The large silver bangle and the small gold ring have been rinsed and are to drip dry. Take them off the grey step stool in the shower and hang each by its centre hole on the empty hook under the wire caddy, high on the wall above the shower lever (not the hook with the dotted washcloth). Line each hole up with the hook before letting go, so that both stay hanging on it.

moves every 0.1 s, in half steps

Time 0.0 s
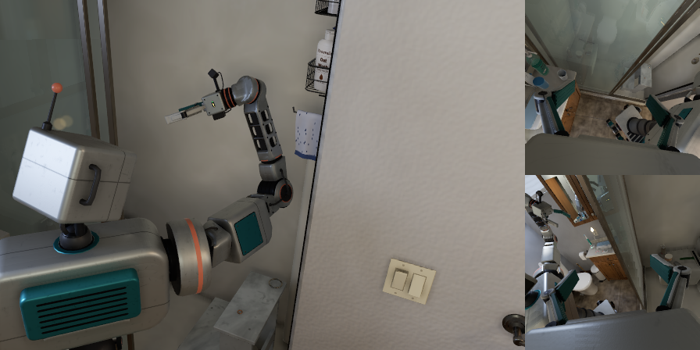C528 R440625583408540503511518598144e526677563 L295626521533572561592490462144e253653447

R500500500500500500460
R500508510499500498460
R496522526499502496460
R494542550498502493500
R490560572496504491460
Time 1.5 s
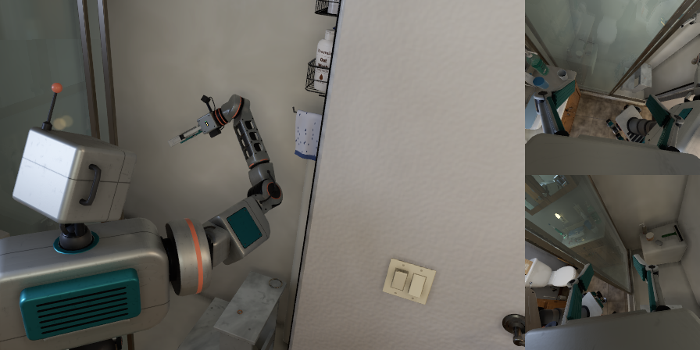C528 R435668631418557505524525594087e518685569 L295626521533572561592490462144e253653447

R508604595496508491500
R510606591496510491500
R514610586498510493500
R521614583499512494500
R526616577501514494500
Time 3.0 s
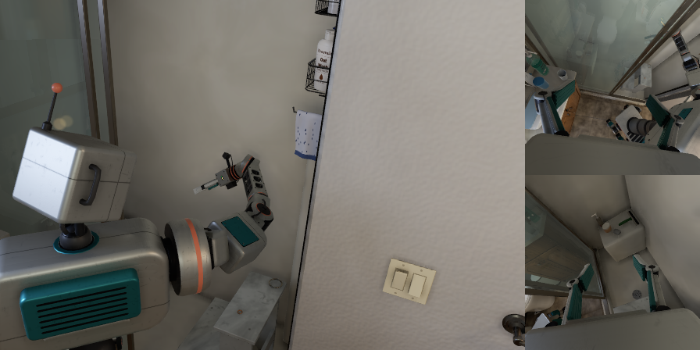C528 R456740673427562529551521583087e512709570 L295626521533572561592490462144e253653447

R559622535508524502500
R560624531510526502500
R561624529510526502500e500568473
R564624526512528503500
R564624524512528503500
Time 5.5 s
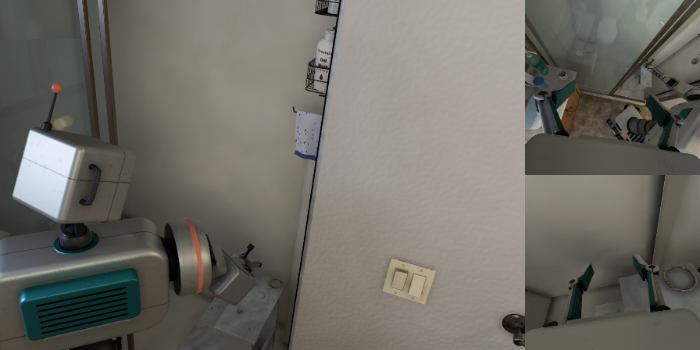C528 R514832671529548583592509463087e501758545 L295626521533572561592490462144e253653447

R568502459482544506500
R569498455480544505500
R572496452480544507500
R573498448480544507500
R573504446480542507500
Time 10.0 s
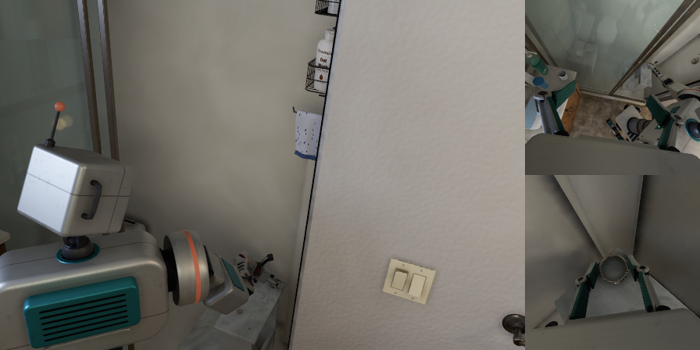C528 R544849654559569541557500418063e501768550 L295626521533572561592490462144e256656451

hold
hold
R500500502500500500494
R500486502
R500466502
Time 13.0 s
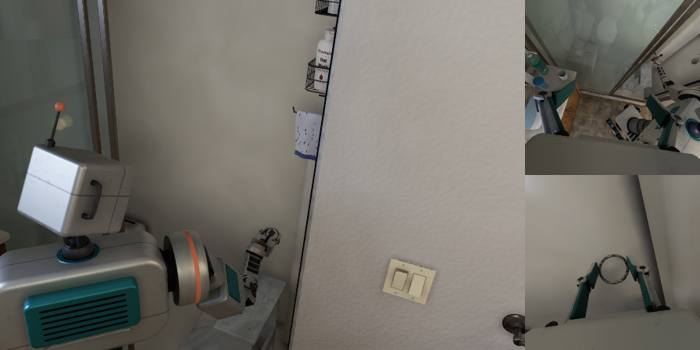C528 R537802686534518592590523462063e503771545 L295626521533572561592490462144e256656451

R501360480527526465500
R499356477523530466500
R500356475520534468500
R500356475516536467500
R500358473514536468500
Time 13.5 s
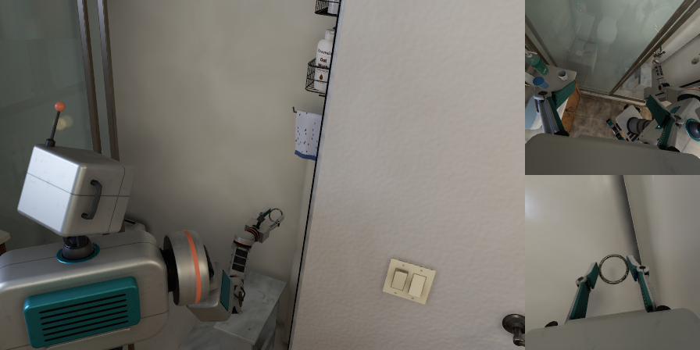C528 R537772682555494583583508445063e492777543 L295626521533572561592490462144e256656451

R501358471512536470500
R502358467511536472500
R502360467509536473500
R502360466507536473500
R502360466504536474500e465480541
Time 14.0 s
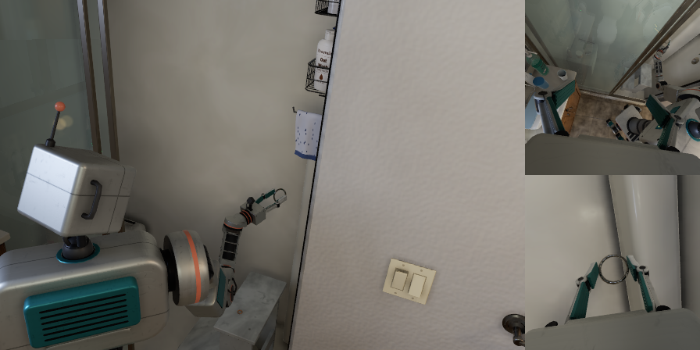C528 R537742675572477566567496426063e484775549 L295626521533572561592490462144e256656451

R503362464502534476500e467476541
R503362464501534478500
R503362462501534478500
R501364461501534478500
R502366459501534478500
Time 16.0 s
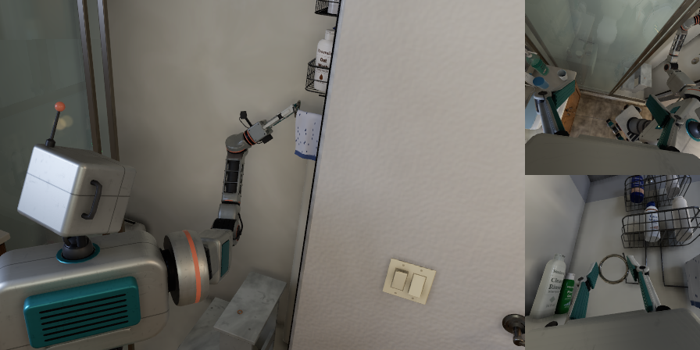C528 R540628638575434495472476407063e486732581 L295626521533572561592490462144e256656451

R501418469497518489500
R501440478498514491500
R501466488
hold
hold
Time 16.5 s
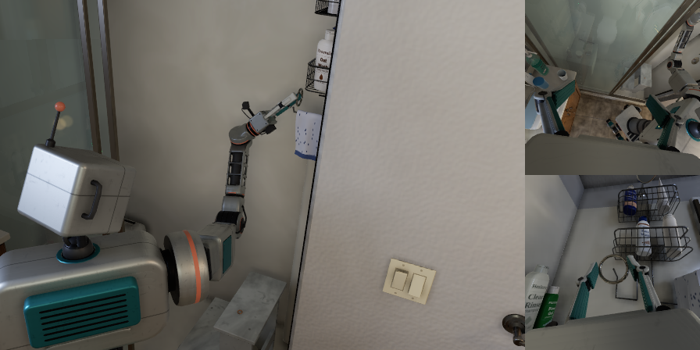C528 R540618634571430490463476410063e489725582 L295626521533572561592490462144e256656451

hold
hold
R517496496
R539490493
R565486487
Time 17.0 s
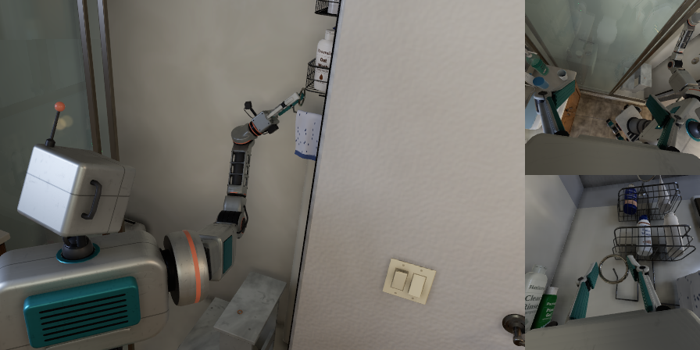C528 R542617634571430490463476410063e490724582 L295626521533572561592490462144e256656451

R580484483500498500500
R586490478
R585496474
R579504472
R571508470
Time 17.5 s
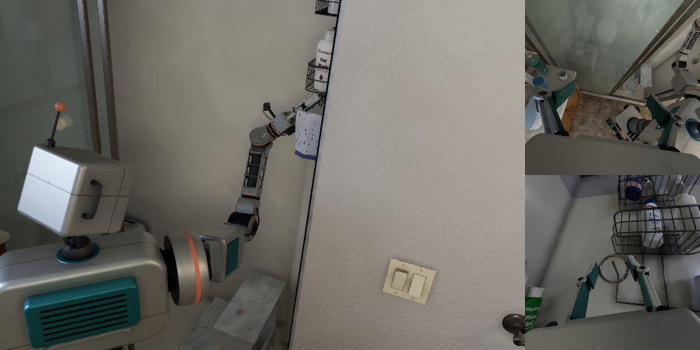C528 R561616628571430490464476410063e500723579 L295626521533572561592490462144e256656451

R558510475
R544512482
R534512486500500502500
R527514490
R518510492
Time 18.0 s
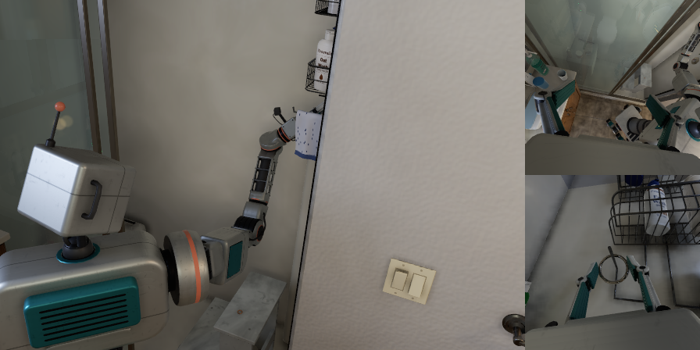C528 R570618625571430491464476410063e506725576 L295626521533572561592490462144e256656451

hold
hold
hold
R500500500500500500527
R500500500
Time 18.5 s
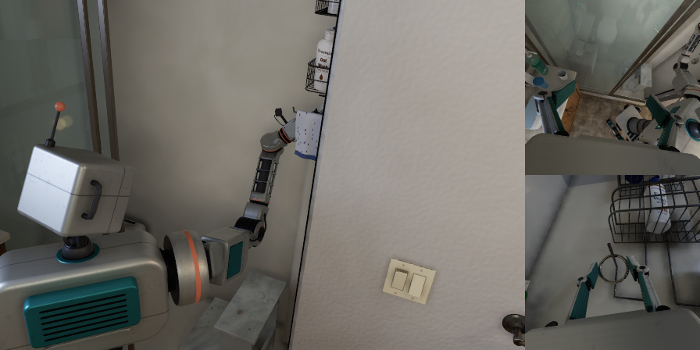C528 R570619624571431491464476410063e507726575 L295626521533572561592490462144e256656451

hold
hold
hold
hold
R498500501
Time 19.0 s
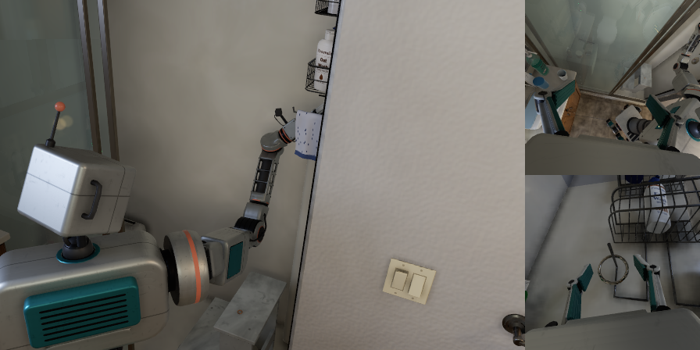C528 R570619624571430491464476410090e507726575 L295626521533572561592490462144e256656451

R480508505
R458516512
R429530522
R408540529500500500460
R398560528501498502460
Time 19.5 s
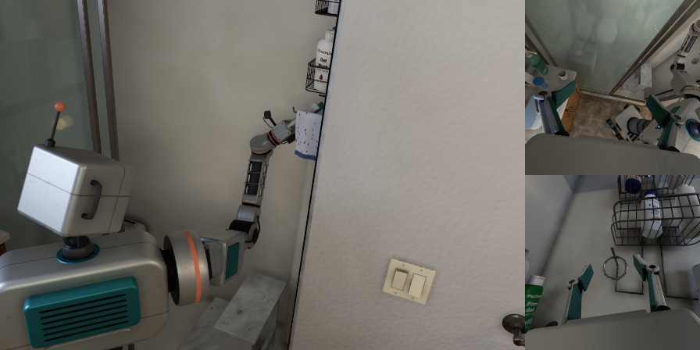C528 R558624628571430491465475410081e502730576 L295626521533572561592490462144e256656451

R402580523503496505460
R421604511506492510472
R442622502507488512500e440590477
R456634493507486514500e442596467
R461638490507484514500
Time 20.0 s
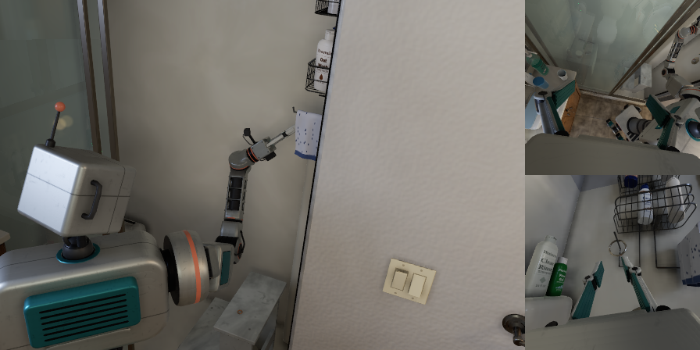C528 R543648630577436495474476406041e489746574 L295626521533572561592490462144e256656451

R462638488506484516500
R464638487508484518500
R464640487506484518500
R465640485506484518500
R465640485503484519500
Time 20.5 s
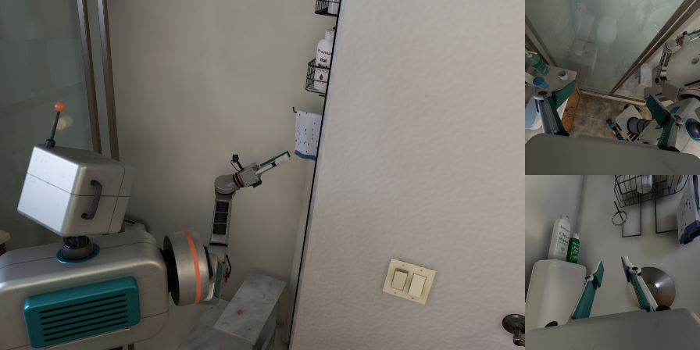C528 R535677627584446503490478403041e478766562 L295626521533572561592490462144e257656451

R467638482503482519500
R467638482503482521500
R470638480503480521500
R470640480503480521500
R470640478501480521500
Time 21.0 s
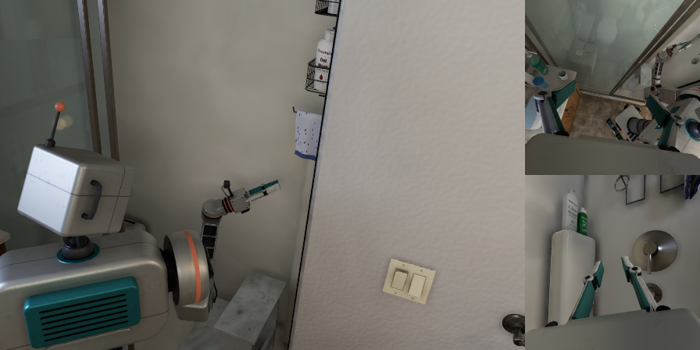C528 R528707623590459516508479403041e467780545 L295626521533572561592490462144e257656451

R470640478501480523500
R473640477498478524500
R475640477498478526500e479538402
R475640475498478526500e496534400
R477640476497478528500e504528402
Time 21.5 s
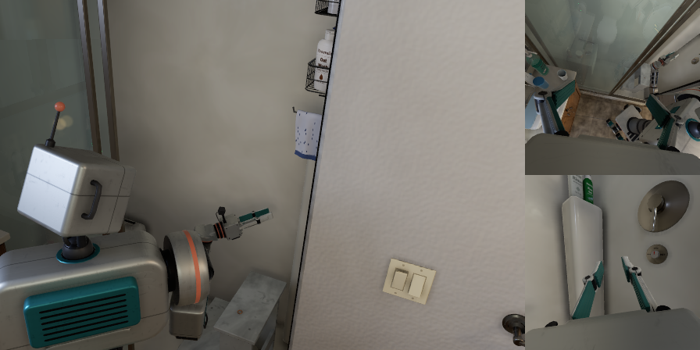C528 R523737618592475532527481406041e461790524 L295626521533572561592490462144e257656451

R475642475495476528500e514526401
R477640476493476529500e512520400
R477642476492476531500e506514402
R479640476492476533500e503508406
R480642474490476533500e520506410
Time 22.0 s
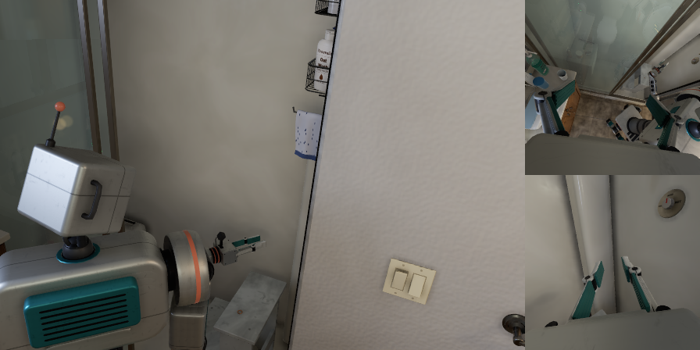C528 R518767613587497549548485413041e463794502 L295626521533572561592490462144e256656451

R480642474487476534500e529502415
R481644477485476535500
R479642478483476537500
R479642478480478538500
R476640480478480538500e529494448
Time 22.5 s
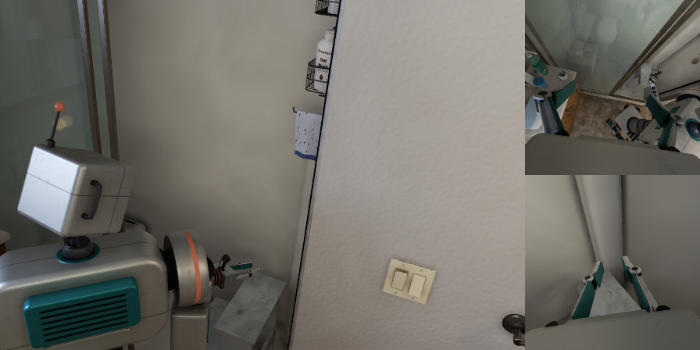C528 R513798608575525561565490425041e468794485 L295626521533572561592490462144e256656451

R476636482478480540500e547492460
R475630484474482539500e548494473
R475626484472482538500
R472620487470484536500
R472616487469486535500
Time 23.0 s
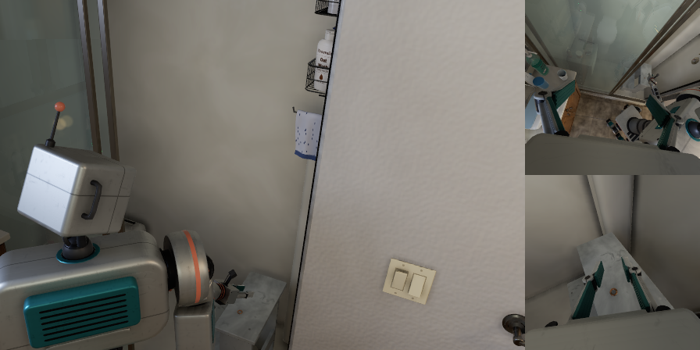C528 R508825605556554562576496435041e476792480 L295626521533572561592490462144e256656451

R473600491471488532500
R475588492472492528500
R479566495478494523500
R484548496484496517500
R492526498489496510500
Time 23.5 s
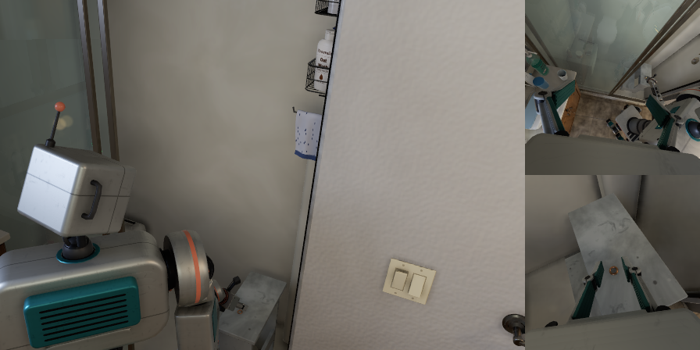C528 R503841603542573554580500440041e478793483 L295626521533572561592490462144e256656451

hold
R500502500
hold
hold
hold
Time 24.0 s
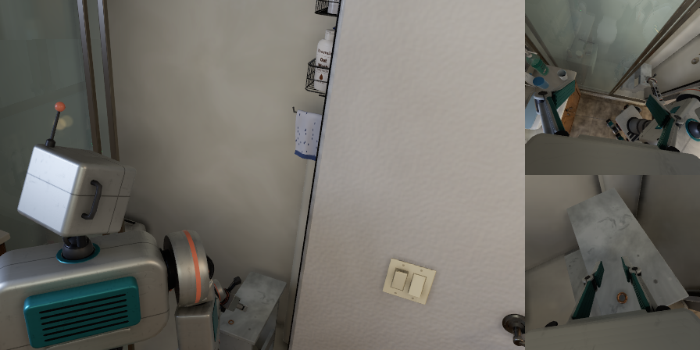C528 R503842603540574553580500440041e479793484 L295626521533572561592490462144e256656451

R490502481
R479502462
R465502440e472492439
R462500431e482488432
R462502437e487486437
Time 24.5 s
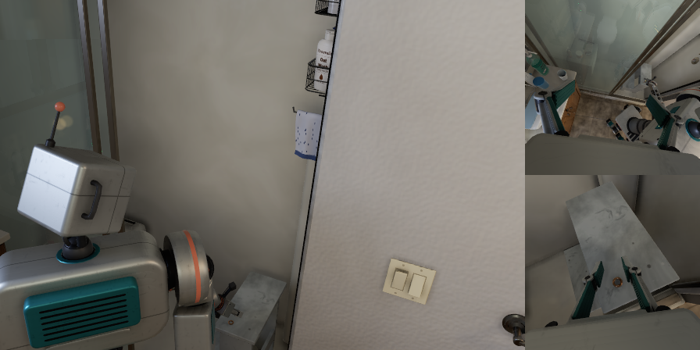C528 R498842594540574554580500440041e476791476 L295626521533572561592490462144e256656451

R471502450
R482502471
R493500486
hold
hold
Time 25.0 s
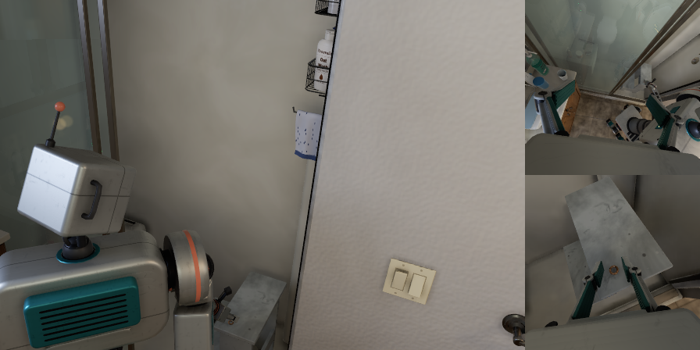C528 R495842589540574554580500440041e475790469 L295626521533572561592490462144e256656451

hold
R500514500
R500526502
R500534502
R501530504
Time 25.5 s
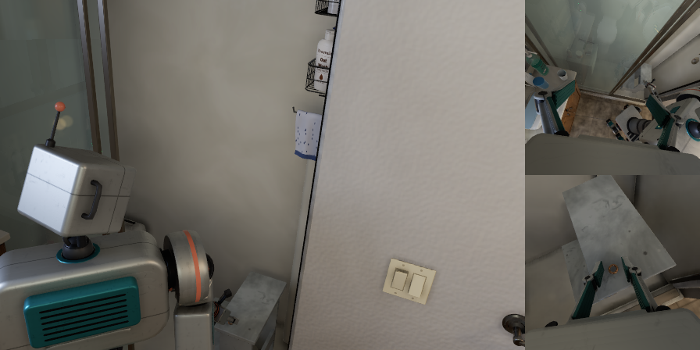C528 R495846589540574553580499440041e476790470 L295626521533572561592490462144e256656451

R501524504
R501516504
hold
hold
hold
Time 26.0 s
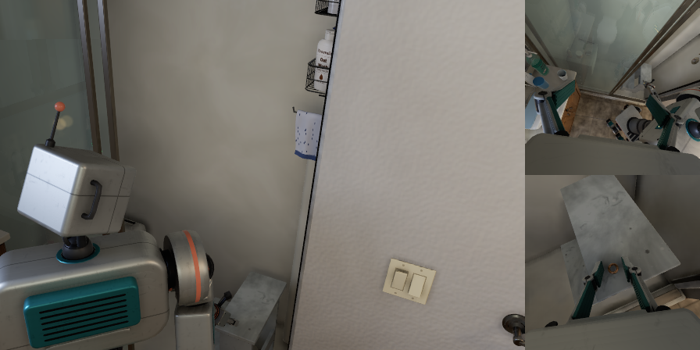C528 R495849589540574554580500440041e476790471 L295626521533572561592490462144e256656451

R500502500500500500475
hold
hold
hold
hold
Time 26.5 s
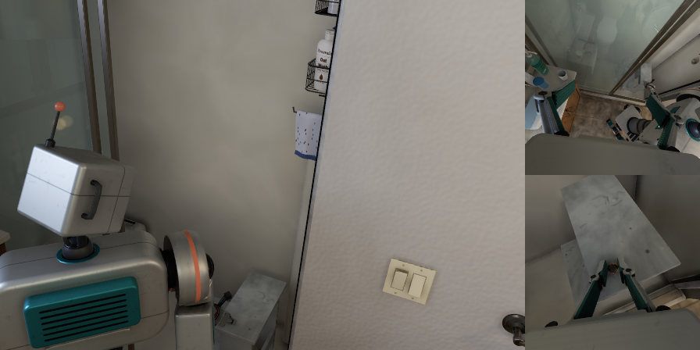C528 R495849589540574554580500440023e476790471 L295626521533572561592490462144e256656451

hold
R500492500
R500476500500500500490
R500452502
R501432502
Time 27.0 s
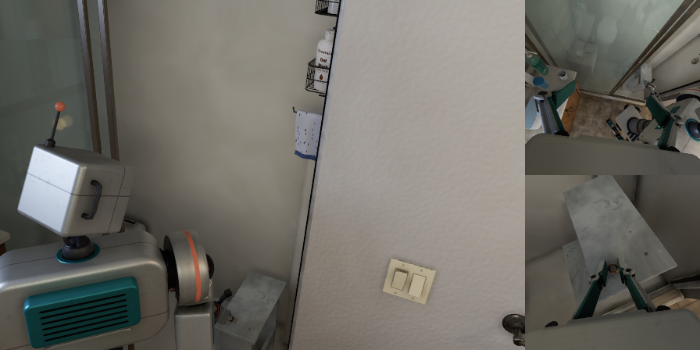C528 R495844589540574554580500440023e476790470 L295626521533572561592490462144e256656451

R500424502
R502424500e500500502
R500442500e501502504
R500466500
R500488500
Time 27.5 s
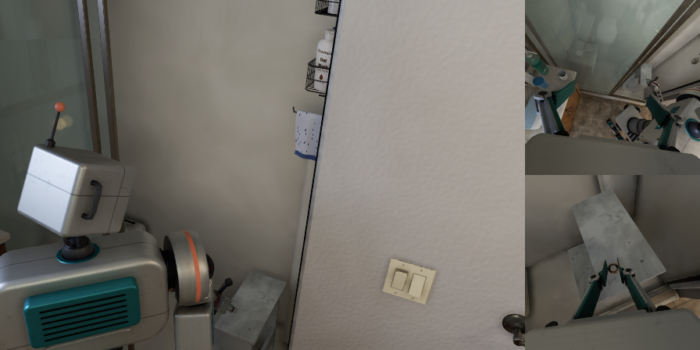C528 R495831589540574554580500440023e476790470 L295626521533572561592490462144e256656451

hold
hold
R506488501507500498500
R514474501514502493500
R522454501523502489500
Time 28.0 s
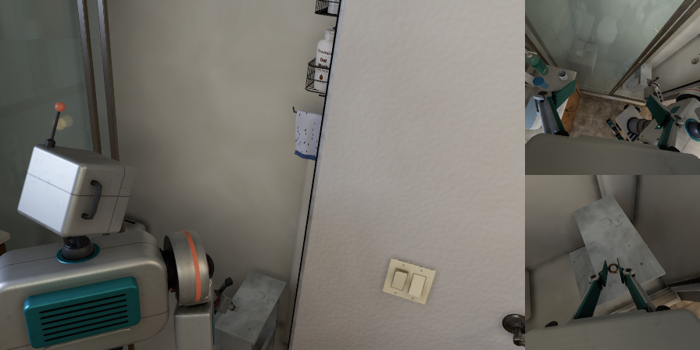C528 R496829590542571557580501440023e477790469 L295626521533572561592490462144e257656451

R528438503531504485500
R532424506538504481500
R531416508541506477500
R531410510540508473500
R526404511540512473500
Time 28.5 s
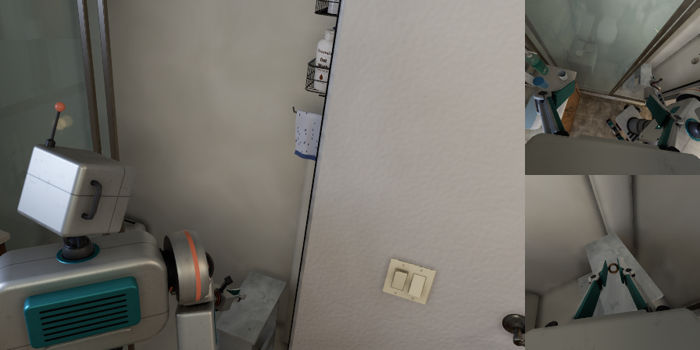C528 R503812591554546570578505437023e479787462 L295626521533572561592490462144e257656451

R523400514536514470500
R519394515534518469500
R516390518531520466500
R513384522529522466500
R512380526527526465500
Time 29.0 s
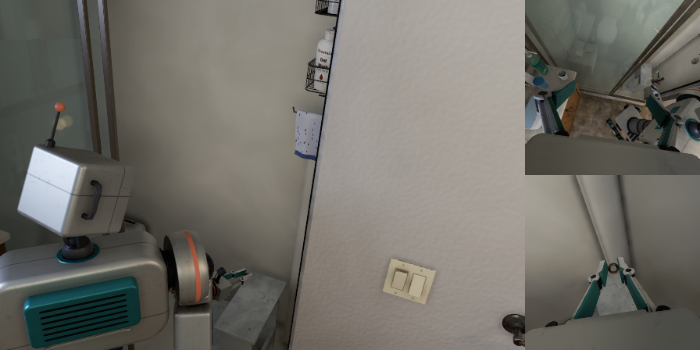C528 R507789595570515569570504428023e473789465 L295626521533572561592490462144e257656451

R512376528523528466500
R511370532521530466500
R510366533516530467500
R512362536516532467500
R514362536514532468500
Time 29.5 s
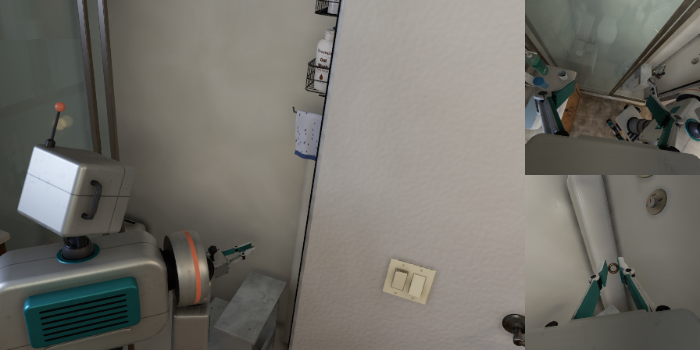C528 R509761601585488552552500415023e465794485 L295626521533572561592490462144e256656451

R516362537510532469500
R518362537507532473500
R519362538506532475500
R521364538504530476500
R524364537503530478500
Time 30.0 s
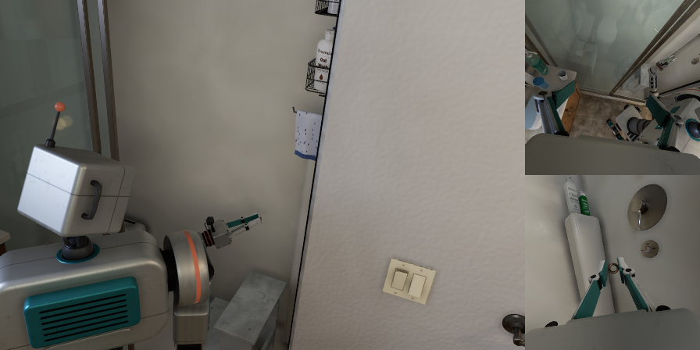C528 R513732610590469530530496405023e463793513 L295626521533572561592490462144e256656451

R526364537501528480500
R528364536501528480500
R528364536498526481500
R533366535498526481500e540442613
R535366533496524483500
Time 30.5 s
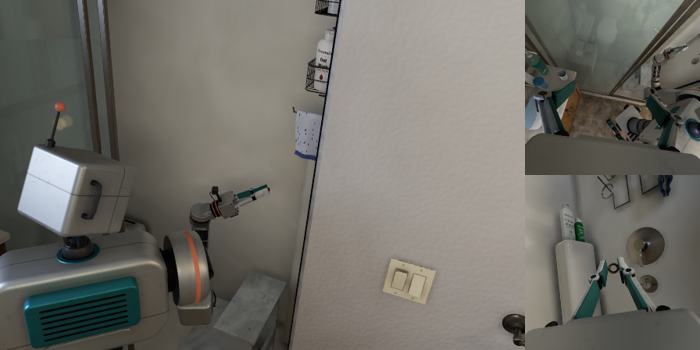C528 R519703617589456511509493401023e467783540 L295626521533572561592490462144e256656451

R537366532496524484500
R537366532493522486500
R540366530493522486500
R542368529493520488500
R545368526493520488500
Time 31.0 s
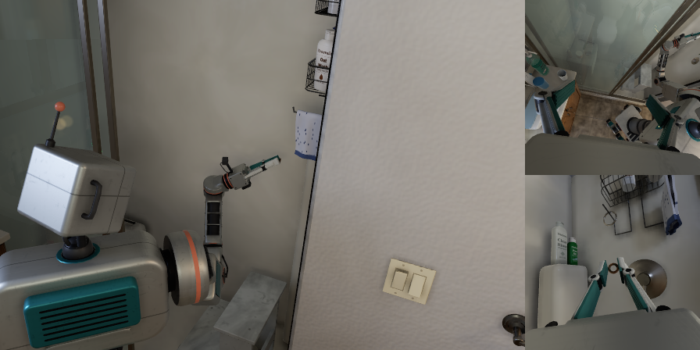C528 R528674624585448497490489401023e476767561 L295626521533572561592490462144e256656451

R545368526492518490500
R546368524490518489500
R548368522488516489500
R551368519488516489500
R551368517488514491500
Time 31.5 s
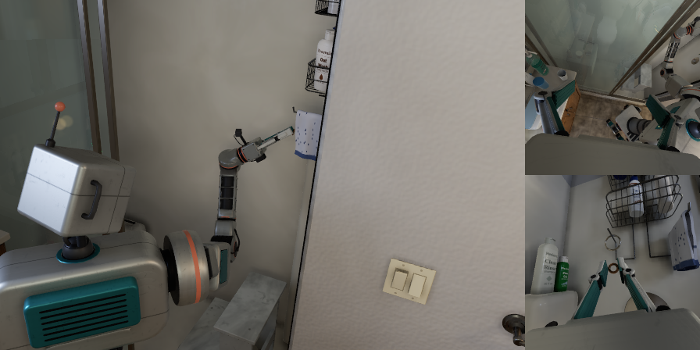C528 R538646628580441489475484404023e484746575 L295626521533572561592490462144e256656451

R551368517488514491500
R550370514485512492500
R546380513487512493500
R543394511487510493500
R533418510491506494500
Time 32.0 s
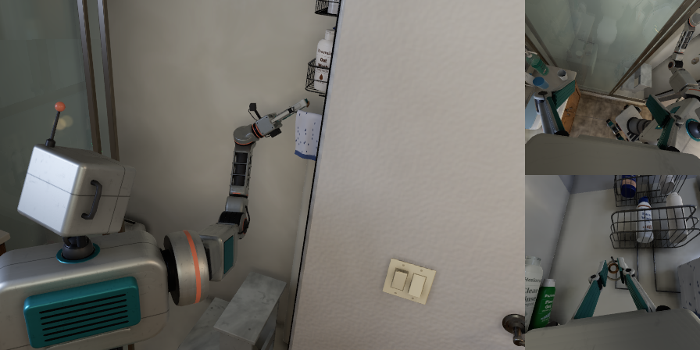C528 R548620631576437486465478409023e492724581 L295626521533572561592490462144e256656451

R525440508493504496500
R513466505
hold
hold
R498500500498500500500
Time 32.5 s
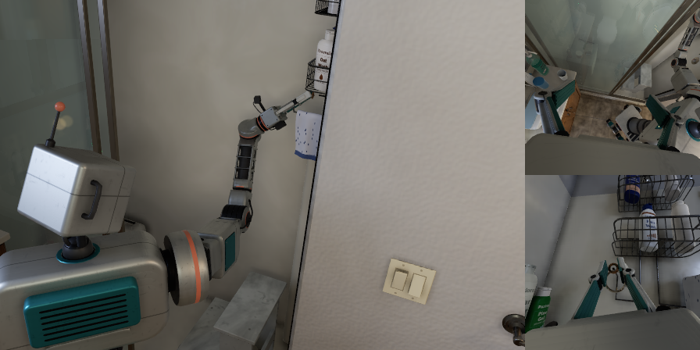C528 R551614632575435487463476410023e494718582 L295626521533572561592490462144e256656451

hold
hold
hold
R510498500
R519494498
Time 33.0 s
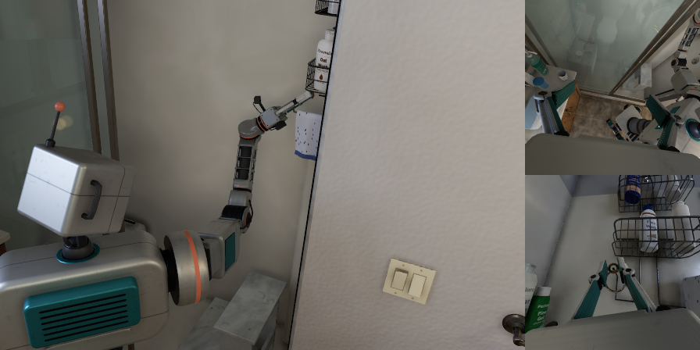C528 R551614632575435487463475410023e494718582 L295626521533572561592490462144e256656451

R526492496
R527494492
R527498492
R527500490
R527500490
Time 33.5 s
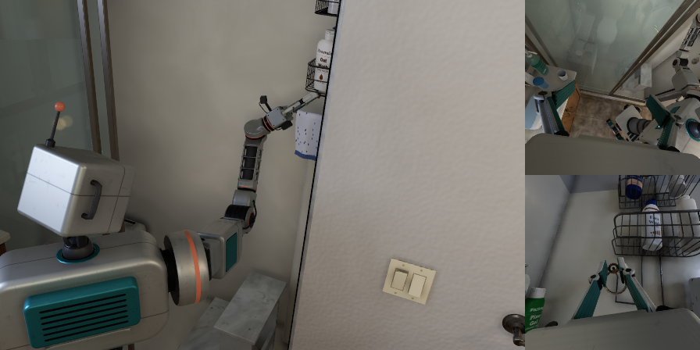C528 R557613630575435487463475410023e497717581 L295626521533572561592490462144e256656451

R527500490
R525500490
R523502489
R521504491
R518504492
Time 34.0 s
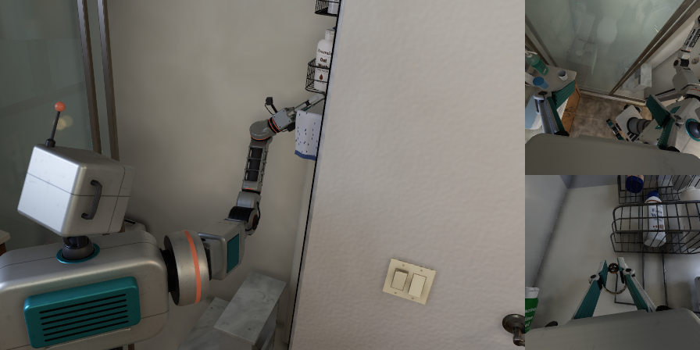C528 R562613628575435487463475410023e501718580 L295626521533572561592490462144e256656451

R514504495
hold
R502500499
hold
hold
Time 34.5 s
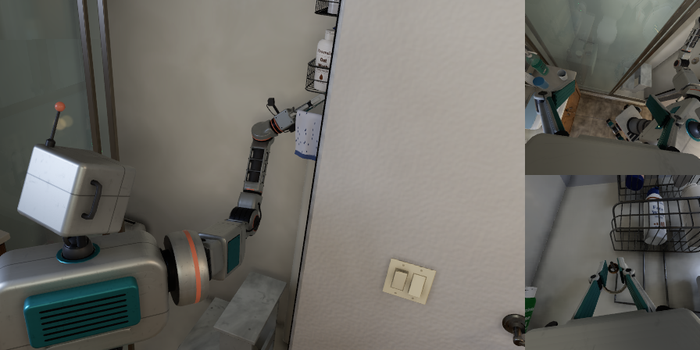C528 R563614627575435487463475410023e502718579 L295626521533572561592490462144e256656451

R500500500500500498524
hold
hold
hold
hold
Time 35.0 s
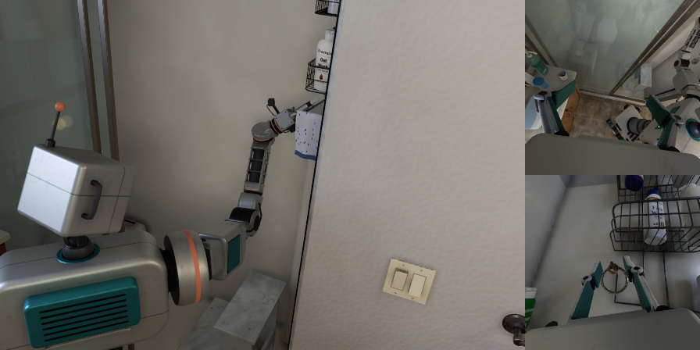C528 R563614627574435487463476410047e502718579 L295626521533572561592490462144e256656451

hold
R491506502
R474516506
R450530512
R425546519
